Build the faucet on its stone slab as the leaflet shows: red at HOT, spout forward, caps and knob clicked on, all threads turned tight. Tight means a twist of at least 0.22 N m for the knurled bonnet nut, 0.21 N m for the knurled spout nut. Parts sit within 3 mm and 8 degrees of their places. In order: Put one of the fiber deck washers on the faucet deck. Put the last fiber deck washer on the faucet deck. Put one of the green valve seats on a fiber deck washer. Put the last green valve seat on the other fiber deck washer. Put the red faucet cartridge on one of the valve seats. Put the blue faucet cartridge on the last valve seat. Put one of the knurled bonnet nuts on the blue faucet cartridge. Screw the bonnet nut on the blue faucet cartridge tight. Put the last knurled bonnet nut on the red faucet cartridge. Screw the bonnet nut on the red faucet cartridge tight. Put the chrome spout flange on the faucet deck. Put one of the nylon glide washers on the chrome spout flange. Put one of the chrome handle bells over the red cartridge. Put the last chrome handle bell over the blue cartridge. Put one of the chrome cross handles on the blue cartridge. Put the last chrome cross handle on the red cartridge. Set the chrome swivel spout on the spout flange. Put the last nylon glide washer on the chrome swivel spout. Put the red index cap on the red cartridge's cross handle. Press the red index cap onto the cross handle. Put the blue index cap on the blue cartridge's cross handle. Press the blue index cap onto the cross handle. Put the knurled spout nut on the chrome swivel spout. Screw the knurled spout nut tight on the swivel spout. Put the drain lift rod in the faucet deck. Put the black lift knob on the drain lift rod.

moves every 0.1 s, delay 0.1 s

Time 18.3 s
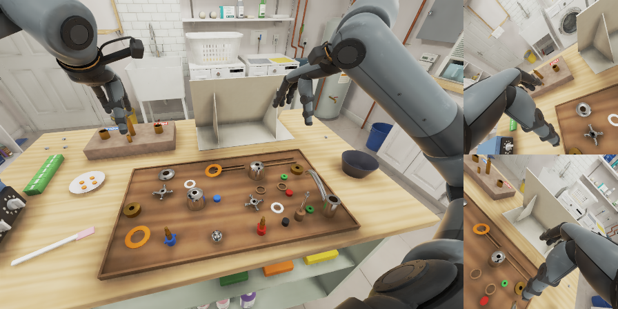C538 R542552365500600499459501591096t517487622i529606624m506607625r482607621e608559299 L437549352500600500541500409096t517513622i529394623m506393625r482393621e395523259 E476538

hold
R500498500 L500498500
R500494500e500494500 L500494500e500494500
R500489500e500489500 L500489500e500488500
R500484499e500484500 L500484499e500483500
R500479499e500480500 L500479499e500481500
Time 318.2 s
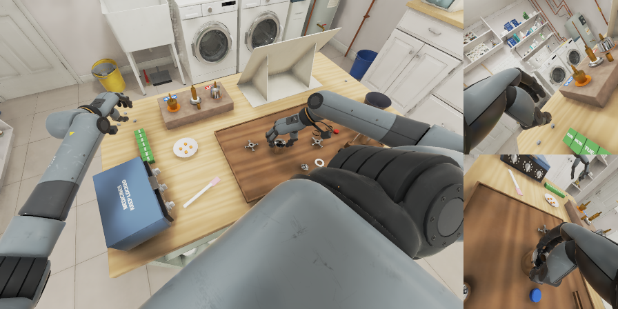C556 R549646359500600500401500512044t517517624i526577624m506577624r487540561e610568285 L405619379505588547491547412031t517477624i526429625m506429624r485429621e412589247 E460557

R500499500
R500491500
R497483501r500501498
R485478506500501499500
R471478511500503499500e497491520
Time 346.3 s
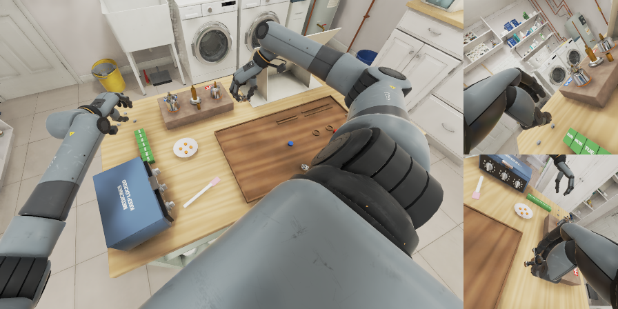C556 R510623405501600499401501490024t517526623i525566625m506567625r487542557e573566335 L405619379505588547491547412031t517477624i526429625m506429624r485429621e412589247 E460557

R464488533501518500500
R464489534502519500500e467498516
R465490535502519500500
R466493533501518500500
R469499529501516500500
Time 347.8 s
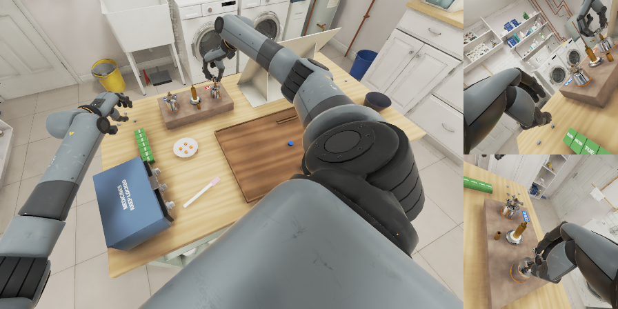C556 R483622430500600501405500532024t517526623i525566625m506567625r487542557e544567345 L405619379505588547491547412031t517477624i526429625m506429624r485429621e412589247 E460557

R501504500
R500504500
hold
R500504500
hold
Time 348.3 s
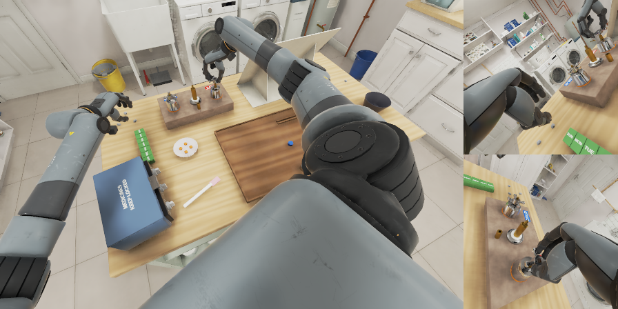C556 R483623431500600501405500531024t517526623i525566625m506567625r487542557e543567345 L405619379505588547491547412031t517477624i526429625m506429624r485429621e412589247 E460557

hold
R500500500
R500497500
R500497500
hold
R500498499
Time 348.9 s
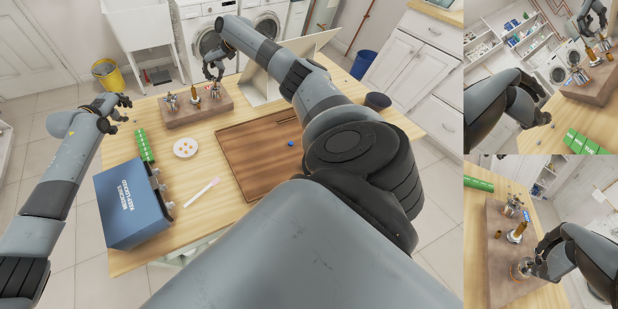C556 R483623430500600501405500531024t517526623i525566625m506567625r487542557e543567345 L405619379505588547491547412031t517477624i526429625m506429624r485429621e412589247 E460557

hold
hold
hold
R500500500500496499500
R499500499500493498500
R498501499500494499500
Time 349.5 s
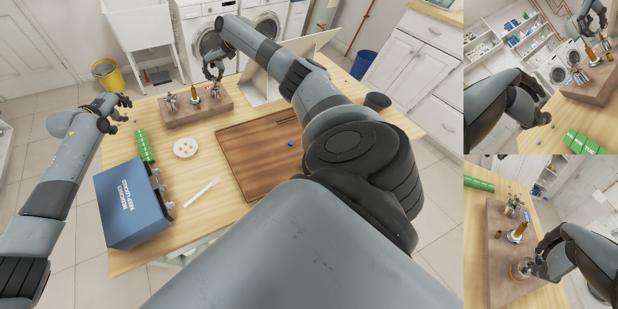C556 R483622431501600501404501527024t517526623i525566625m506567625r487542557e540566345 L405619379505588547491547412031t517477624i526429625m506429624r485429621e412589247 E460557

R499502499500497499500
R500504499
R500504500
R501504500
hold
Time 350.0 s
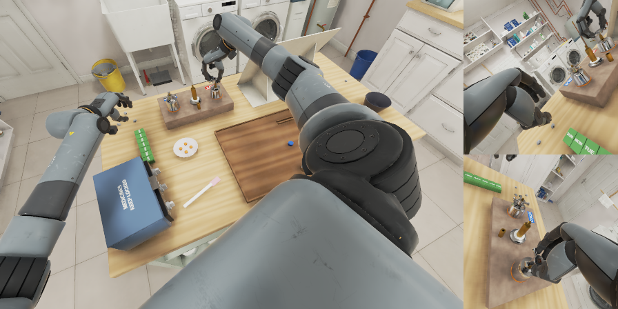C556 R483623431502600501403502524024t517526623i525566625m506567625r487542557e538565346 L405619379505588547491547412031t517477624i526429625m506429624r485429621e412589247 E460557

hold
R500499500
R500496499
R500495500
hold
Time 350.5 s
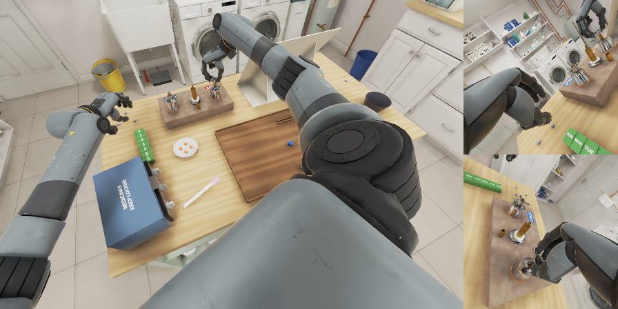C556 R483622430503600501403502524024t517526623i525566625m506567625r487542557e539565345 L405619379505588547491547412031t517477624i526429625m506429624r485429621e412589247 E460557

hold
hold
hold
hold
R501500500501505501500
R501500500503510503500
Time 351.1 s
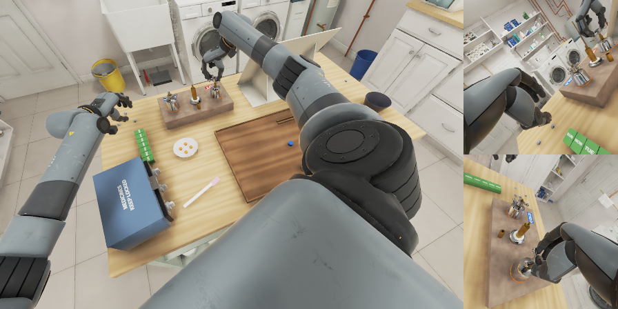C556 R483622430502600501403502525024t517526623i525566625m506567625r487542557e541566345 L405619379505588547491547412031t517477624i526429625m506429624r485429621e412589247 E460557

R502500499503513503500
R502500499503512503500e526504494
R501501499502508503500
R500503499501505502500
R499505500
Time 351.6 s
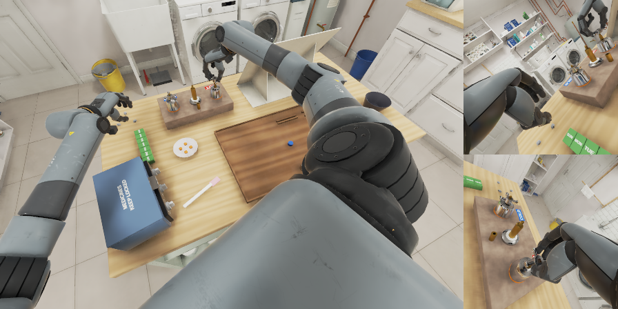C556 R483622431498600506409496542024t517526623i525566625m506567625r487542557e551568343 L405619379505588547491547412031t517477624i526429625m506429624r485429621e412589247 E460557

R500505500
R500503500
hold
Rt504526492m500485494r500501500
hold
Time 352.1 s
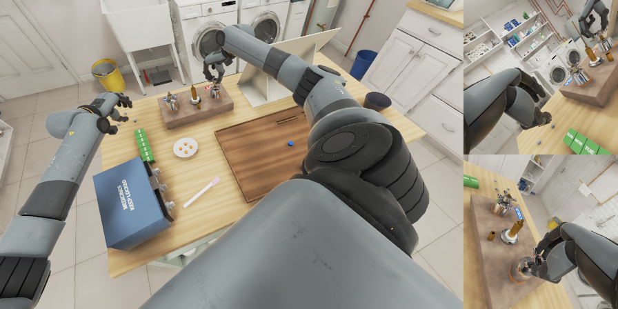C556 R483624431498600506410495544024t517526623i525566625m506567625r487542557e552569343 L405619379505588547491547412031t517477624i526429625m506429624r485429621e412589247 E460557

hold
hold
R500501499499495499500
R500502499499491498500
R500502499499491498500
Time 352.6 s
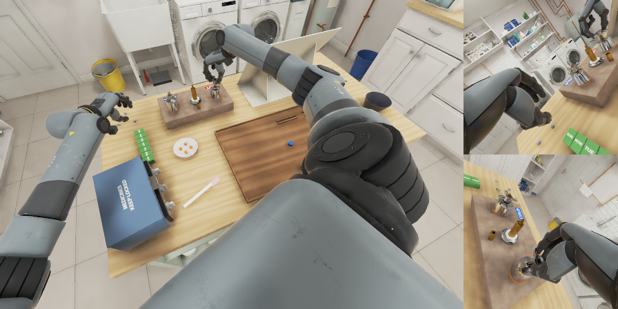C556 R483624431498600505408496539024t517526624i525566625m506567625r486543557e549569343 L405619379505588547491547412031t517477624i526429625m506429624r485429621e412589247 E460557

R500503499499492499500
R500504498499495499500
R500504498
R501503499
hold
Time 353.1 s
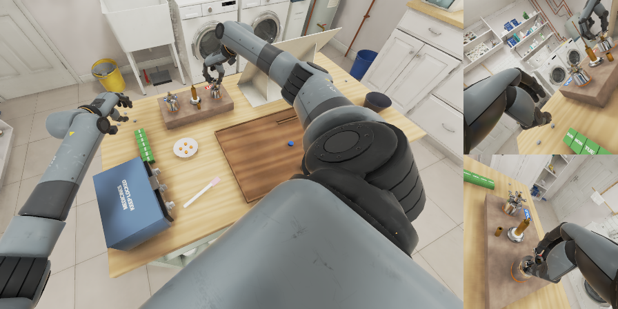C556 R483626430500600504405498530024t517526624i525566625m506567625r486543557e545568344 L405619379505588547491547412031t517477624i526429625m506429624r485429621e412589247 E460557

hold
hold
R501505499500494499500
R500509499499490498500t502520494i499491497m500489495
R500507499499493499500t501507499i500497500m500496499
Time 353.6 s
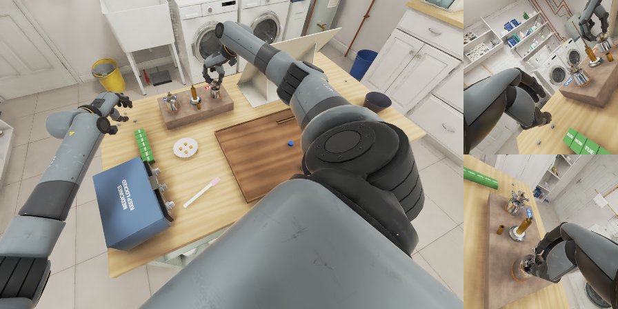C556 R483628431500600504403499525024t517526624i525566625m506567625r486543557e542568344 L405619379505588547491547412031t517477624i526429625m506429624r485429621e412589247 E460557

R500503498500497499500t500499500i500501500m500501500
Rt500499500
Rt500498500i500502500m500502500
Rt500498500i500502500m500502500
R501501499t500494500i500505500m500505500r500499501
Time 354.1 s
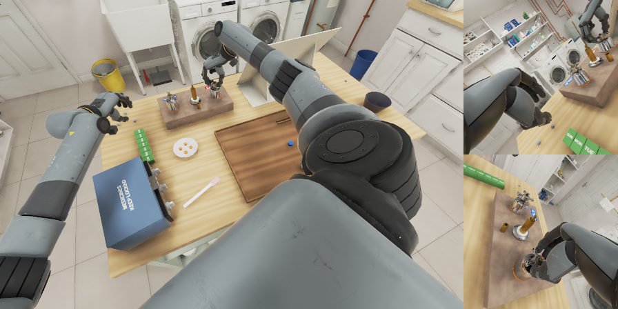C556 R483629430501600503402500520029t517524624i526570625m506569625r486543557e537567345 L405619379505588547491547412031t517477624i526429625m506429624r485429621e412589247 E460557

Rt500495500i500505500m500505500r500499505
Rt500497499i500504499m500503499r500499505
Ri500503499r500499505
Rt500501500i500500499r500499505
Ri500499500r500499505
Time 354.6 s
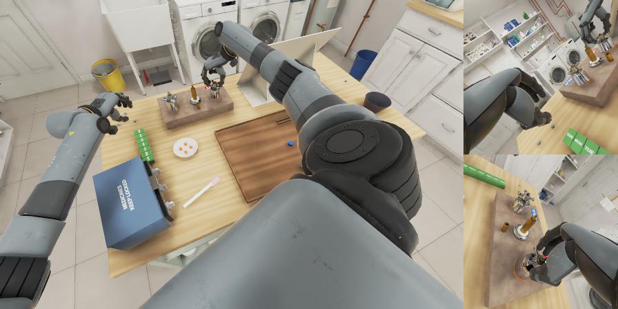C556 R483629430501600503402500520039t517519623i526576624m506574624r487541562e537567345 L405619379505588547491547412031t517477624i526429625m506429624r485429621e412589247 E460557

R500497500
R500484500
R502471499t500496500i500503500m500504500
R513468493500504501500
R525473485500508501500
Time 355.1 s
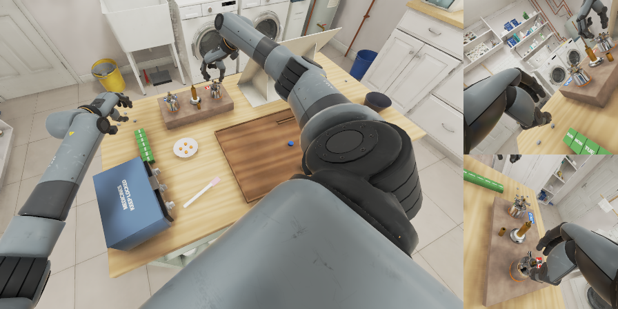C556 R486619430501600504403500523043t517518624i526577624m506577624r487540567e546566345 L405620379505588547491547412031t517477624i526429625m506429624r485429621e412589247 E460557

R537485478499512501500e567495485
R544496474499515501500e569487479
R547502472499516501500e565483473
R547502472499516501500e557474471
R546502473499516501500e548463470
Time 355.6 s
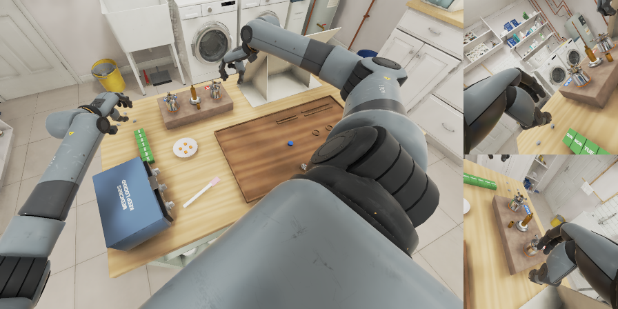C556 R508616416501600504412499548045t517516624i526578624m506578624r487540567e581558332 L405619379505588547491547412031t517477624i526429625m506429624r485429621e411589247 E460557

R545502473499515500500e537450472 Le501499500
R541502475499513500500e522440476
R534503478498511500500e501430484
R531504478498511500500
R538504477499514500500
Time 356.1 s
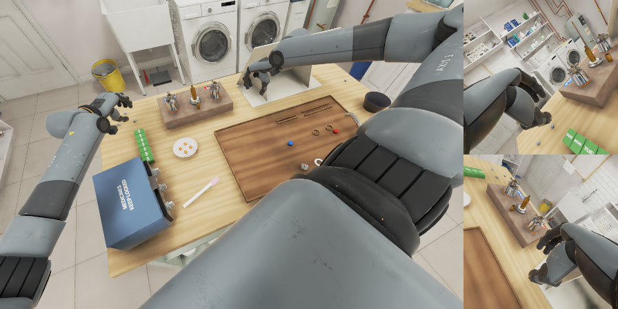C556 R527617405500600503425498566045t517516624i526578624m506578624r487540567e590532323 L405619379505588547491547412031t517477624i526429625m506429624r485429621e411589247 E460557

R546503475499516500500
R550499477500516500500
R551500478499516500500
R552502479499516500500
R551502481499516500500
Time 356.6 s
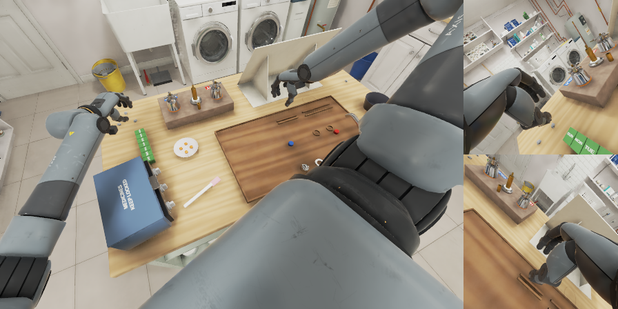C556 R556618391500600502451498587045t517516624i526578624m506578624r487540567e578501313 L405619379505588547491547412031t517477624i526429625m506429624r485429621e412589247 E460557

R550502483499516500500
R550502485499516500500
R552501486500516500500
R553501487500516500500e509499489
R553502488499516500500
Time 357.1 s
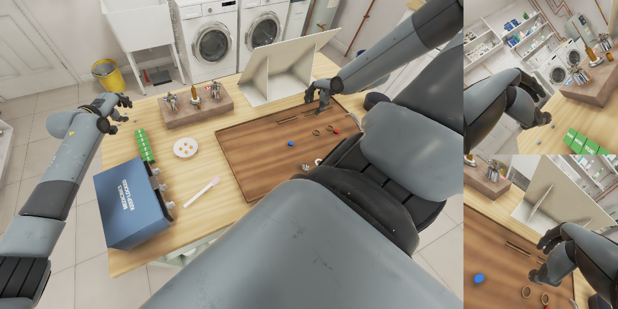C556 R581618382500600502476498597045t517516624i526578624m506578624r487540567e580499308 L405619379505588547491547412031t517477624i526429625m506429624r485429621e412589247 E460557

R553502489499516500500
R553502488499516500500
R552501488500516500500
R552501488500515499500
R553501489500516499500
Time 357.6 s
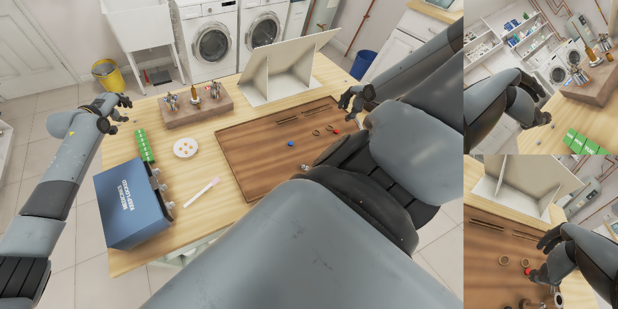C556 R612619375500600501509499600045t517516624i526578624m506578624r487540567e586501303 L405619379505588547491547412031t517477624i526429625m506429624r485429621e412589247 E460557

R554502489500516500500
R552507489500515500500
R545519490500513500500
R536529492499511500500
R521533496499507499500
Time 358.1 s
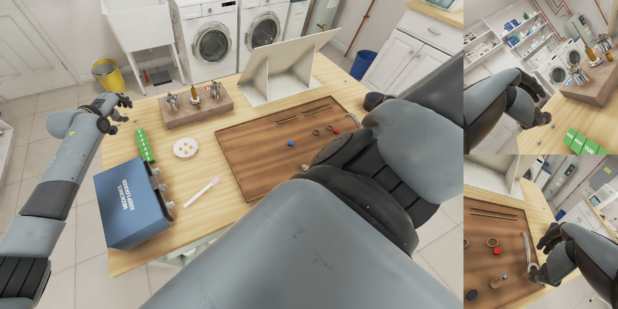C556 R637627369499600500535501594045t517516624i526578624m506578624r487540567e591510307 L405619379505588547491547412031t517477624i526429625m506429624r485429621e412589247 E460557

R508530498
R501517499
hold
hold
R500499499
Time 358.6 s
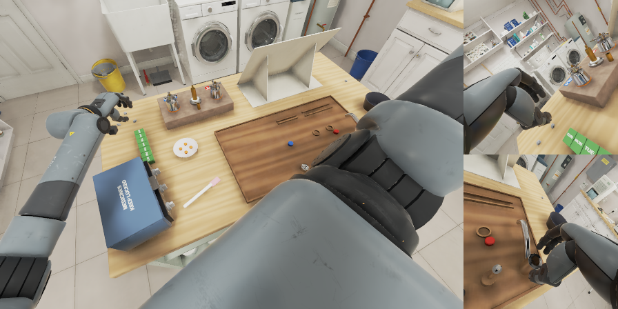C556 R639635369500600500537500593045t517516624i526578624m506578624r487540567e592516312 L405619379505588547491547412031t517477624i526429625m506429624r485429621e412589247 E460557

R501502500
R502508502
R502514502
R501516500
R501514499501500500500
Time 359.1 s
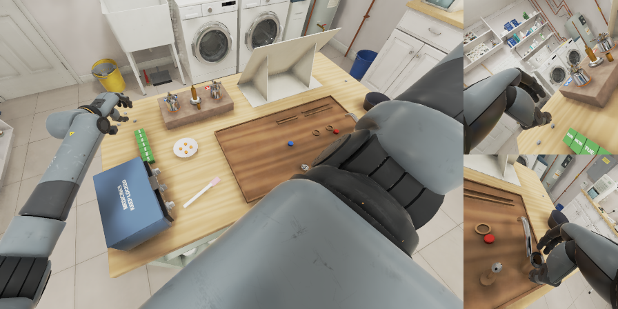C556 R640640369500600499537500593045t517516624i526578624m506578624r487540567e593520314 L405619379505588547491547412031t517477624i526429625m506429624r485429621e412589247 E460557

R500507500
hold
hold
hold
Rt500505500i500497500m500497500
Rt500511500i499491500m500491500
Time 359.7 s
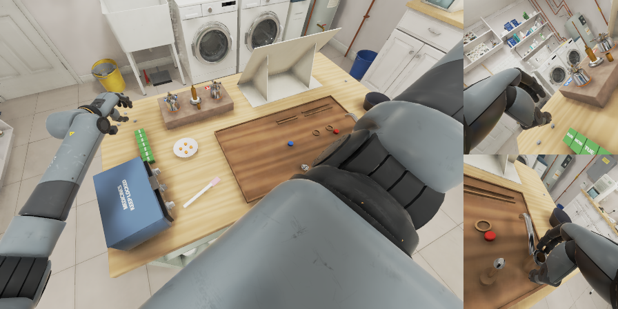C556 R640642369500600500537500593045t517516624i526578624m506578624r487540567e593521315 L405619379505588547491547412031t517477624i526429625m506429624r485429621e412589247 E460557

Rt500513500i499489500m500489500
Rt500511500i499489500m500489500
R500500500t500503499i500501500m500501500
Rt501515495i500495498m500498498r500500498
Rt503527490i499490496m500492495r500500497
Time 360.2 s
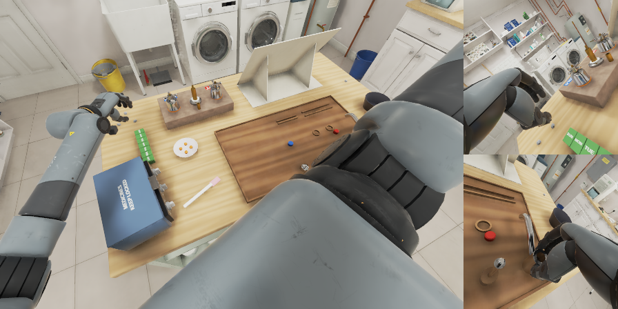C556 R640642369500600500537500593029t517524624i526570625m506569624r487540566e593521315 L405619379505588547491547412031t517477624i526429625m506429624r485429621e412589247 E460557

Rt503530489i499486496m500489495
Rt504530489i499483495m500487495r500500497
Ri499483496m500487496r500500497
hold
Rr500500497
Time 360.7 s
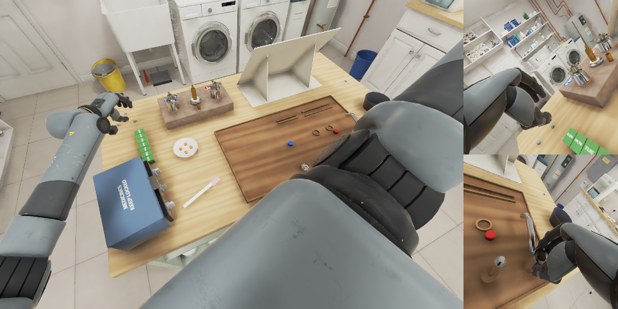C556 R640642369500600500537500593025t516527623i526570624m506567623r487540562e593521315 L405619379505588547491547412031t517477624i526429625m506429624r485429621e412589247 E460557

hold
R500497501
R500488501r500501497
R500476501
R499460501500499500500e497472480
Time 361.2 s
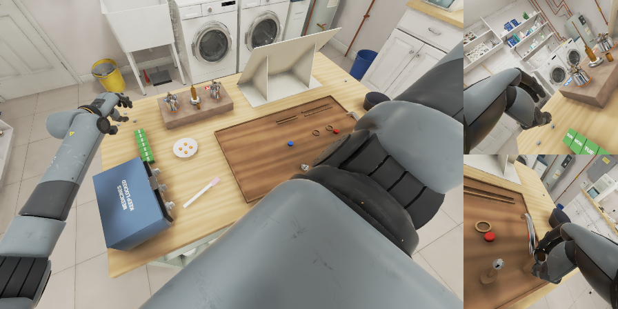C556 R640638369500600500537500593025t516527623i526570625m506567624r487541558e592518312 L405619379504588547491547412031t517477624i526429625m506429624r485429621e412589247 E460557

R494454501500497500500e497469474
R483464503500490500500r500501499
R473477506500484500500
R469486508501481501500
R468490509501481501500
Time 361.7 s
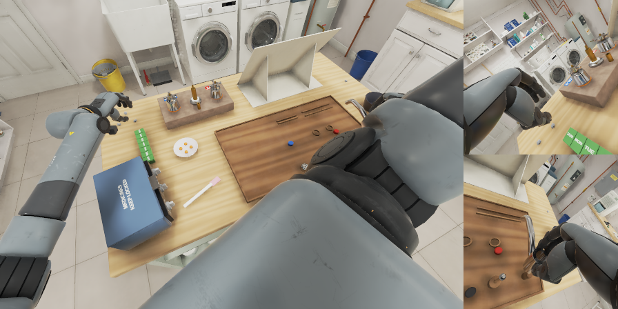C556 R631621372501600500517500599025t517527623i526570625m506567624r486542556e591506302 L405619379505588547491547412031t517477624i526429625m506429624r485429621e412589247 E460557

R467491508500481501500
R467490508500481500500
R467490507500481500500
R466490508501481501500
R462490509501481501500
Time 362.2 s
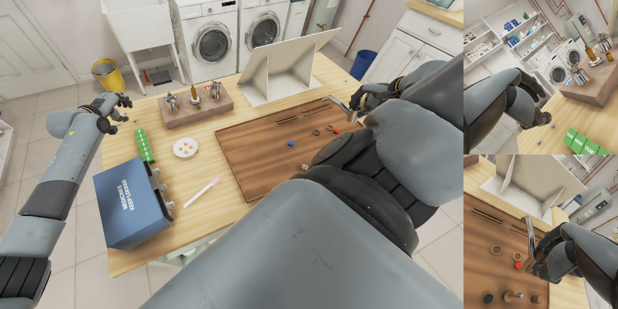C556 R615617376501600499485501599025t517527623i526570625m506567624r486542556e589504302 L405619379505588547491547412031t517477624i526429625m506429624r485429621e412589247 E460557

R457490511500484501500
R452491512500489501500
R449492513500494501500
R447493514501497501500
R447493513
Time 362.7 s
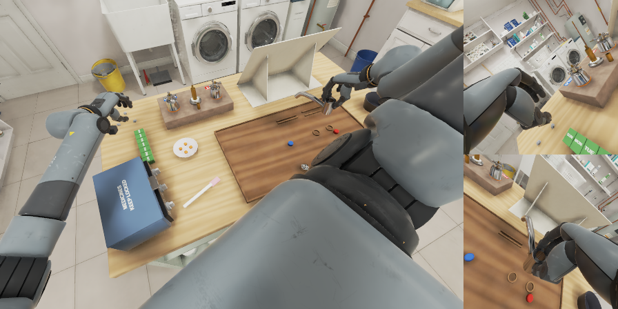C556 R590613383500600500464500593025t517527623i526570625m506567624r486542556e587501302 L405619379505588547491547412031t517477624i526429625m506429624r485429621e412589247 E460557

R447493513
R448493513
R447494514t505528490i499482495
R447494514
R448493514
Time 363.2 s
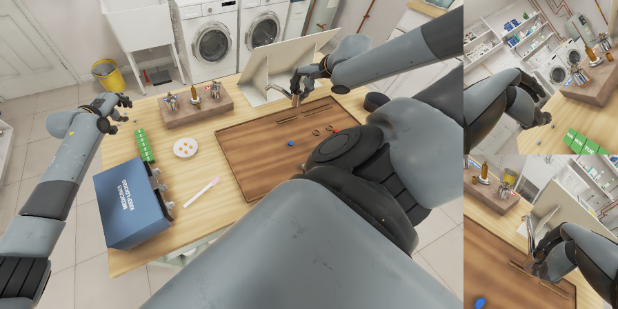C556 R561610391500600500464500593025t517527623i526570625m506566624r486542556e592506301 L405619379505588547491547412031t517477624i526429625m506429624r485429621e412589247 E460557

R447493513
R447493513
R447493514
R448494514500501500500
R448495514500503500500
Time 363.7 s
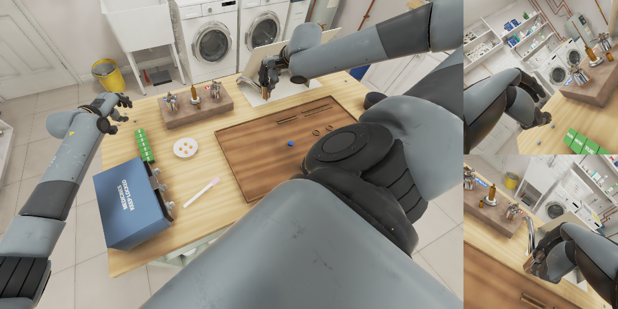C556 R529607400500600500464500593025t518527623i526570625m506566624r486542556e591519315 L405619379505588547491547412031t517477624i526429625m506429624r485429621e412589247 E460557

R448495514501505501500
R447496514501508501500
R447498514501512501500
R447499513501515500500
R450500513500517500500
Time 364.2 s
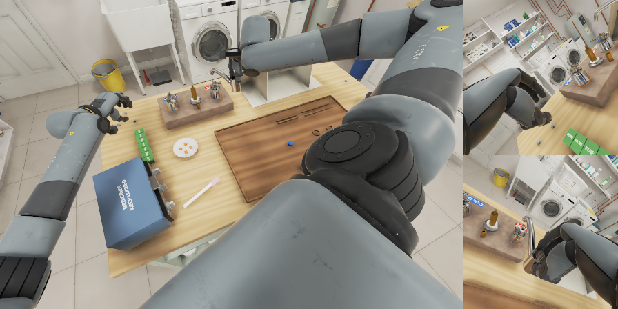C556 R501607408500600500482500598025t518527623i526570625m506566624r486542556e579536333 L405619379504588547491547412031t517477624i526429625m506429624r485429621e412589247 E460557

R452501513500519501500
R453501512501519501500
R453502512501519500500
R453502512501519500500t502528490i499481494m500490496
R454502512501518500500
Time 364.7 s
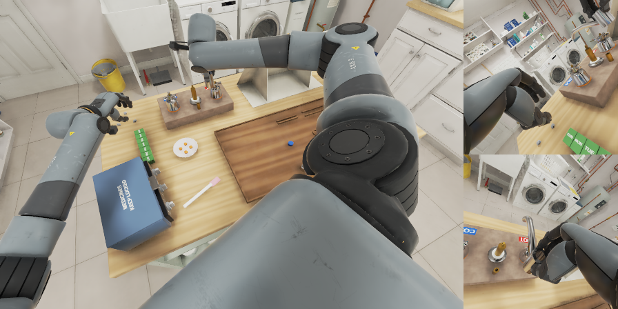C556 R475608415500600499518501598025t518527623i526570625m506566623r486542556e551552346 L405619379504588547491547412031t517477624i526429625m506429624r485429621e412589247 E460557

R458502511501516500500
R466505509501514500500
R481511505501508500500
R495515502
R502510501
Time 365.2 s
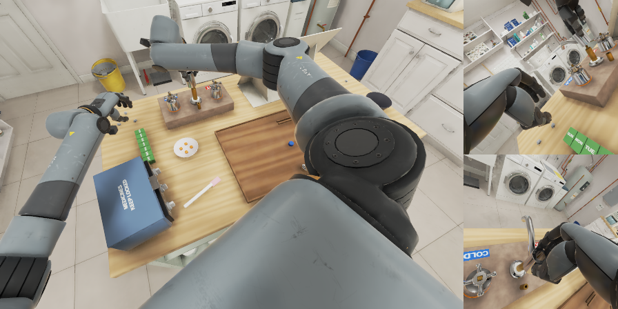C556 R460611419500600500537500593025t517527623i526570625m506566623r486542556e530557347 L405620379505588547492547412031t517477624i526429625m506429624r485429621e413589247 E460557

R503507500
R502507501500500500500
hold
hold
R504505502502499501500
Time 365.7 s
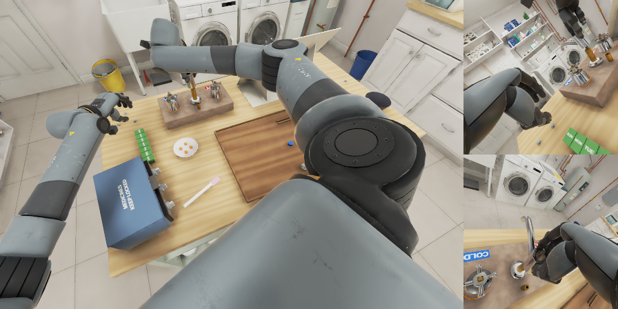C556 R460612419499600501537499593024t516527623i526570625m506566623r486542556e529558347 L405619379505588547491547412031t517477624i526429625m506429624r485429621e412589247 E460557

R505504502505497503500
R506503503507495505500e524499501
R507503502508494506500e526498501
R504503500507496505500
R502506498
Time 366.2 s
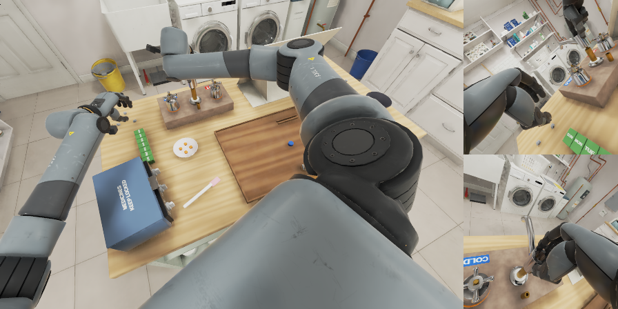C556 R462613419492599511531492595025t516527623i526570625m506566623r486542556e538557347 L405619379505588547491547412031t517477624i526429625m506429624r485429621e412589246 E460557

R500504499501499501500
hold
hold
hold
Rt505528490m500490497
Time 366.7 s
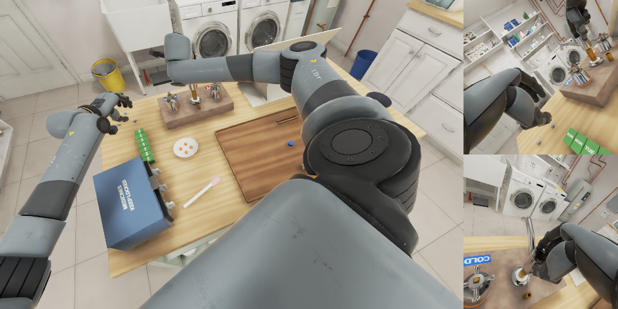C556 R462615420490599512530491595025t516527623i526570625m506566623r486542556e540559347 L405620379505588547491547412031t517477624i526429625m506429624r485429621e412589247 E460557

L500499499
R500498499
hold
hold
R501502499502499500500
R501506498502498499500
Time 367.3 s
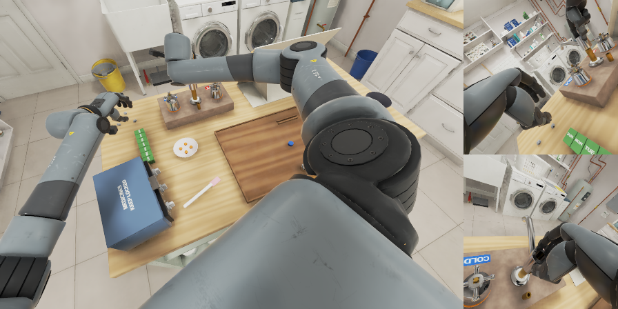C556 R462615420490599513530491595025t517527623i526570625m506566624r486542556e540559347 L405619379505588547491547412031t517477624i526429625m506429624r485429621e412589247 E460557

R501507498
R500506500501499500500
R500505500
R501504500
hold
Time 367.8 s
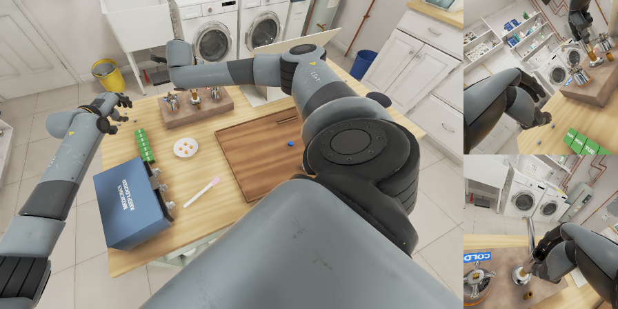C556 R462618419491599514527489596025t517527623i526570625m506566624r486542556e541560347 L405619379505588547491547412031t517477624i526429625m506429624r485429621e412589247 E460557

hold
hold
R500509500500498499500
R500519499501496498500
R500524499501495498500
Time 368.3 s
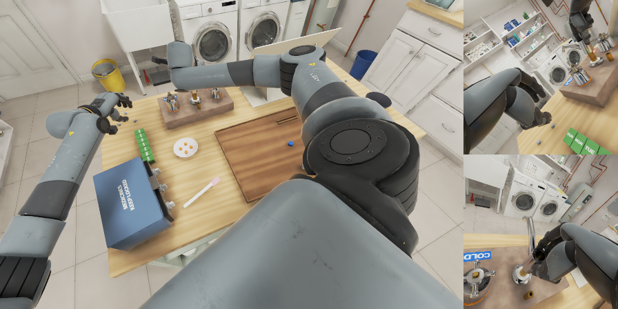C556 R462620420491599514526489596025t518527623i526570625m506566624r486542556e540561347 L405619379505588547491547412031t517477624i526429625m506429624r485429621e412589247 E460557

R499522499500495498500t502521494i499485496m500493498
R500513499500497498500t501507498i500495499m500498499
Rt500499500i500501500m500501500
Rt500499500i500501500
Rt500498500i500501500m500502500
